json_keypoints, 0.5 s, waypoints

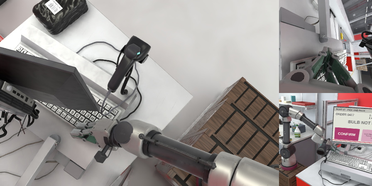R 481 -567 60, 48 -70 -53, -25 -69 68, 0. Camera 407 -380 898, -17 -16 -97, -70 72 0
{"arm": {"points": [422.8, -482.7, 122.7, 483.0, -560.0, 52.7, 478.1, -573.7, 66.3]}}

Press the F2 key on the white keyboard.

{"arm": {"points": [421.4, -483.6, 133.6, 481.9, -560.2, 63.1, 476.9, -574.0, 76.7]}}
